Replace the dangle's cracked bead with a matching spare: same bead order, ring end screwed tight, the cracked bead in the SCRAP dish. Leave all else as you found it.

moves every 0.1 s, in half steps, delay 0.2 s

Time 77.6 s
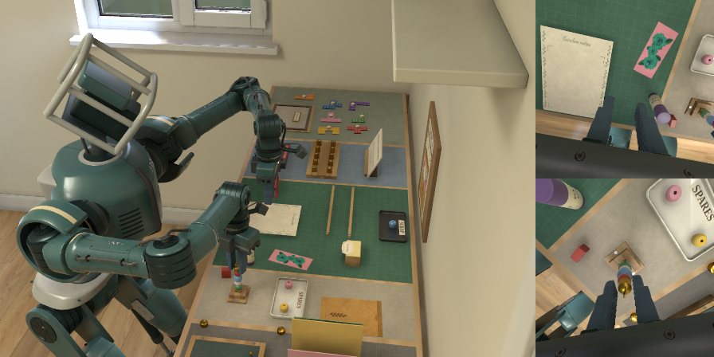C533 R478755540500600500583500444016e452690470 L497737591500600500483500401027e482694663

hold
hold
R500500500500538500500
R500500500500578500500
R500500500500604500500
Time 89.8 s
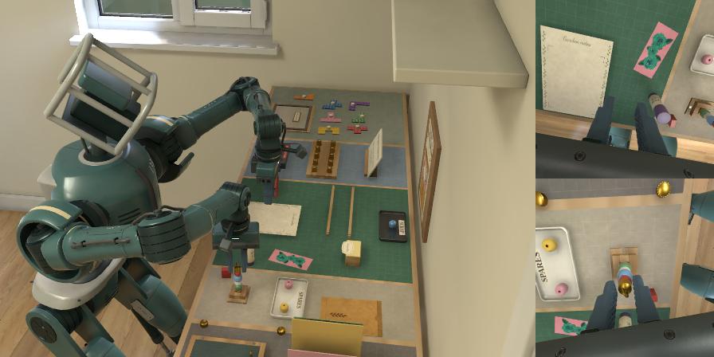C533 R478755540500600500401500487021e450678474 L497737591500600500483500401027e481694663

R500500500500482500500
R500500500
R500500500500500500486
hold
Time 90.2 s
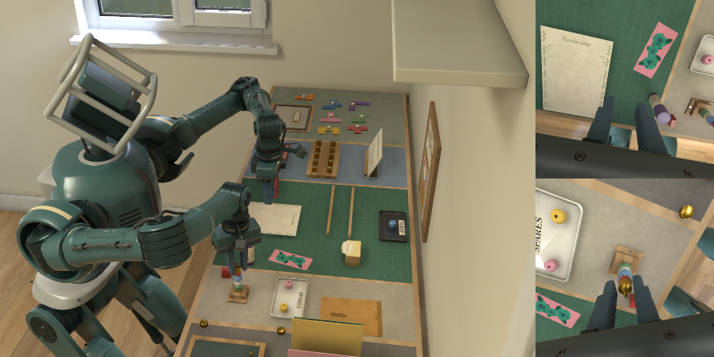C533 R478755540500600500409500459021e450680473 L497737591500600500483500401027e482694663

hold
hold
hold
hold
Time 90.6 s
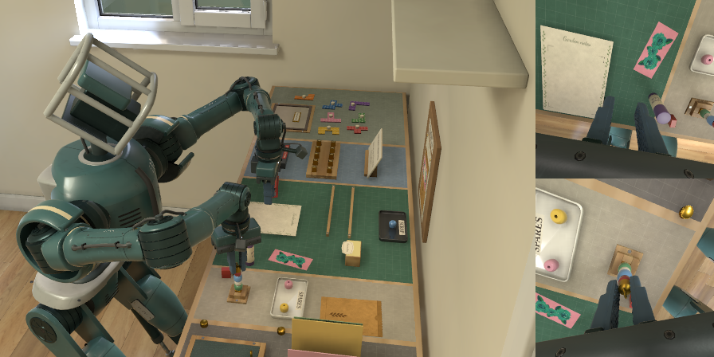C533 R478755540500600500409500459015e450680473 L497737591500600500483500401027e482694663

R500500500500528500500
R500500500500558500500
R500500500500588500500
R500500500500604500500e493474511
R500500500500614500500
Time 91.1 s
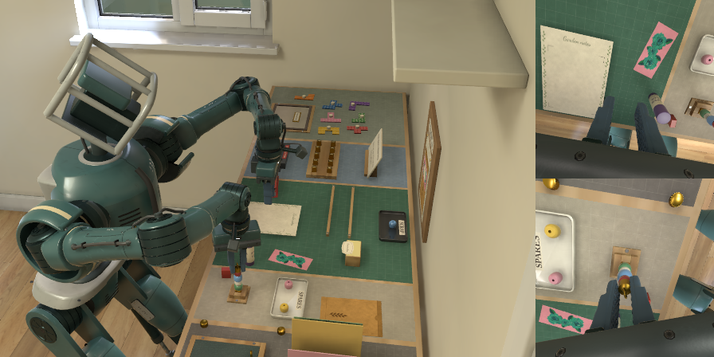C533 R478755540500600500401500485015e450679473 L497737591500600500483500401027e482694663

R500500500500616500500
R500500500498618498500
R500500500498614498500e491466521
R502500500498598500500
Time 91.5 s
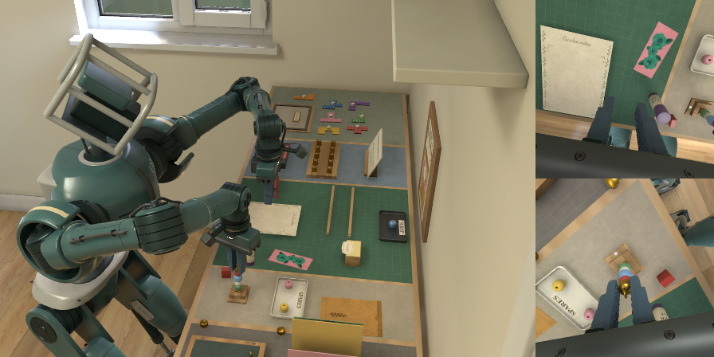C533 R478755540500600501421499561015e449674476 L497737591500600500483500401027e481694663

R502500498500580500500
R502500498498568500500
R502500498498564498500
R502500498498564498500e491476521
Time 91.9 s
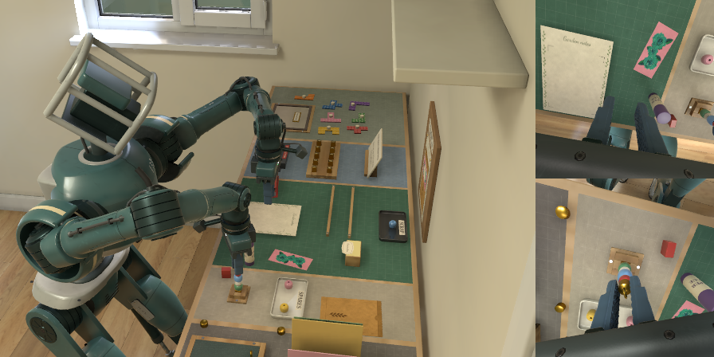C533 R478755540500600501476499597015e447668479 L497737591500600500483500401027e482694663

R500500498498564500500
R500500498498564500500
R500500498498560500500
R500500498498546500500
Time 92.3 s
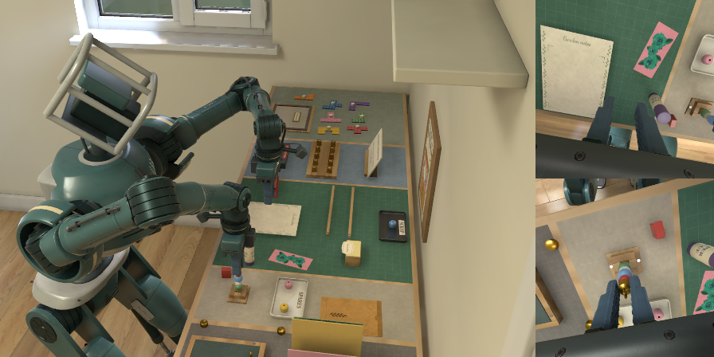C533 R478755540500600500521500598015e446664482 L497737591500600500483500401027e481694663

R500500498500532500500
R500500498500524500500
R500500500500522500500
R500500500498522500500
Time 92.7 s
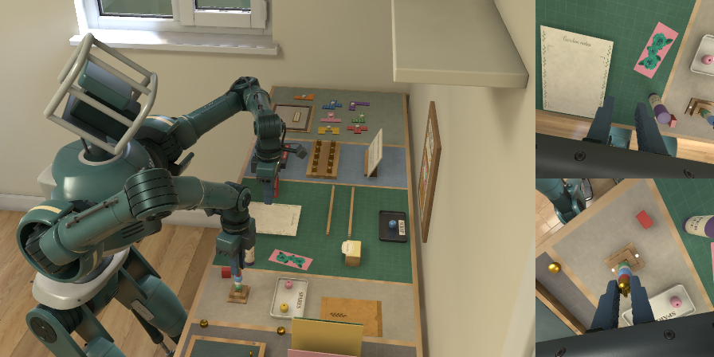C533 R478755540500600500549500587015e444661485 L497737591500600500483500401027e481694663

R500500500500520500500
R500500500500520500500
R500500500500522500500
R500500500500522500500
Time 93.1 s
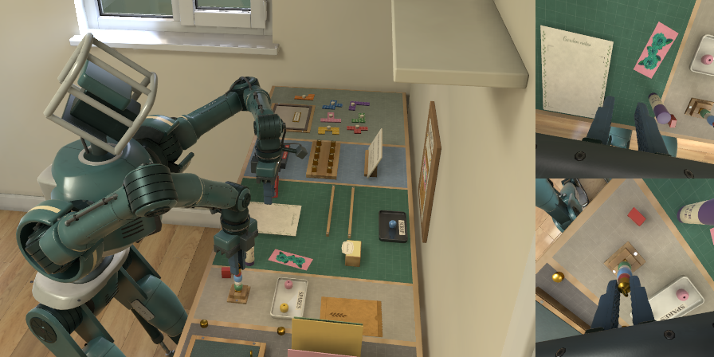C533 R478755540500600500561500579015e444660486 L497737591500600500483500401027e482694663

R500500500500522500500
R500500500500522500500
R500500500500522500500
R500500500500522500500
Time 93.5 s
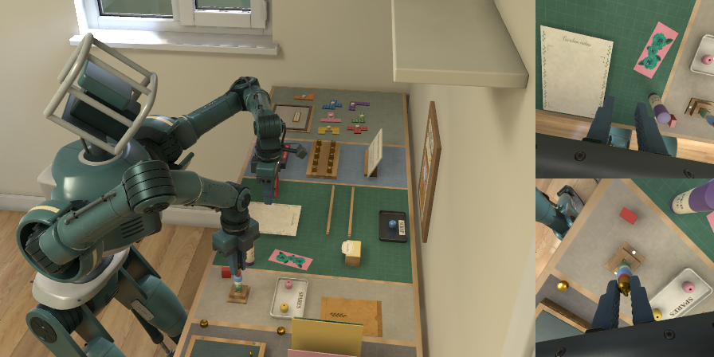C533 R478755540500600500573500569015e443659488 L497737591500600500483500401027e482694663

R500500500500494500500
hold
hold
hold
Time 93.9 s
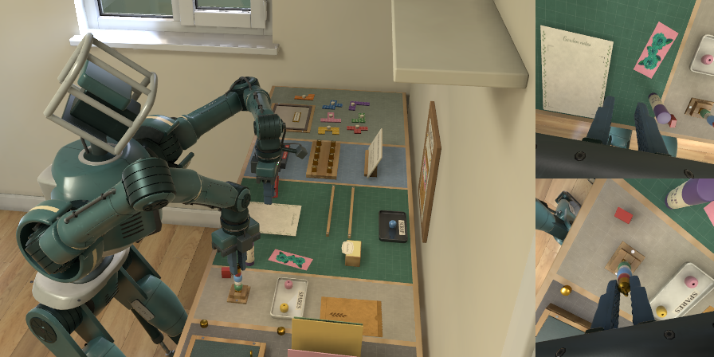C533 R478755540500600500577500564015e443658488 L497737591500600500483500401027e482694663

hold
R500500500500498500510
hold
R500500500500500500500
hold
R500490500500500500509
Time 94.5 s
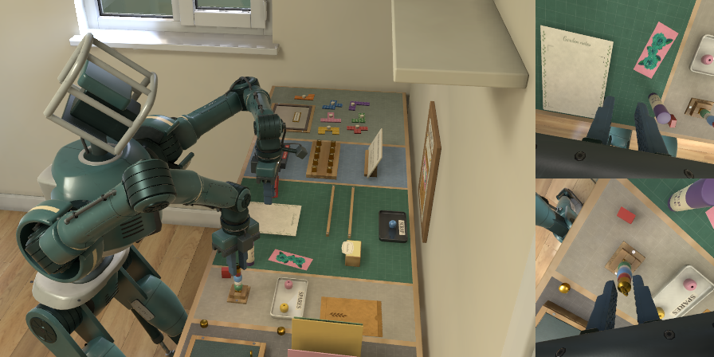C533 R478755540500600500574500567025e443659488 L497737591500600500483500401027e481694663

R500472500
R499450496500500500527
R498438488
R492434469
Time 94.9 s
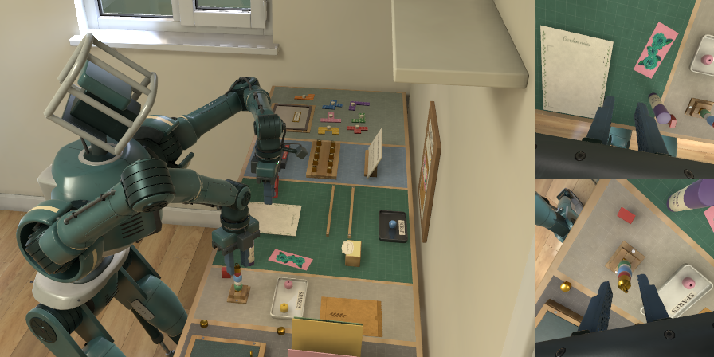C533 R478753540500600500574500567034e442658487 L497737591500600500483500401027e481694663

R481436439
R474444416
R470452405
R470460405
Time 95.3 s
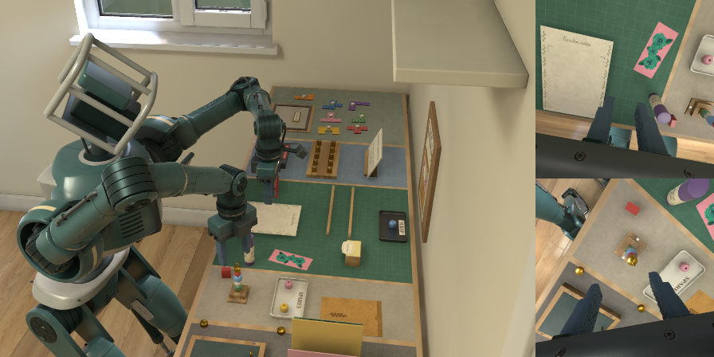C533 R476739533501600500574500567060e434653479 L497738591500600500483500401027e481694663

R471466408
R476472418
R483478439
R490486465
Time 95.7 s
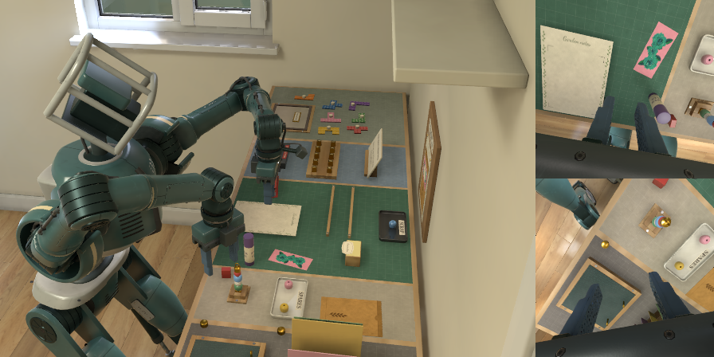C533 R470730514501600500574499567060e420651463 L497737591500600500483500401027e481694663

R496494485
R499500496
hold
hold
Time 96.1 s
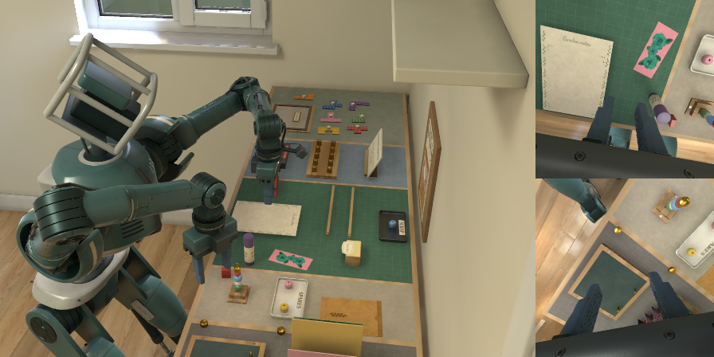C533 R467727505501600500574499567060e413652457 L497737591500600500483500401027e481694663

hold
hold
hold
hold
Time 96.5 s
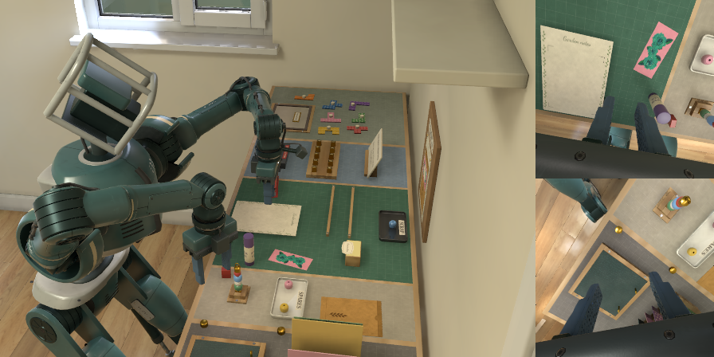C533 R467727505501600500574500567060e413652457 L497737591500600500483500401027e481694663

hold
hold
hold
hold
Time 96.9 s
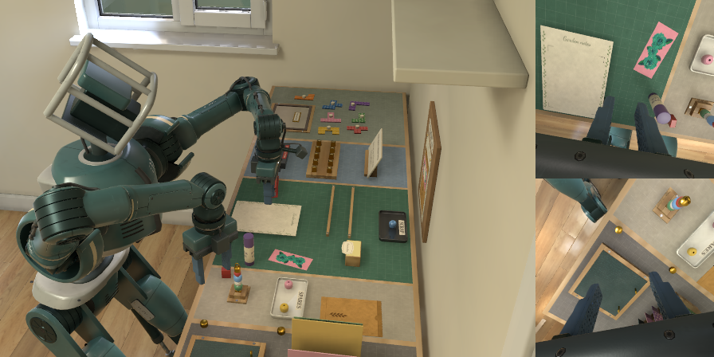C533 R467727505500600500574500567060e413652457 L497737591500600500483500401027e482694663

done
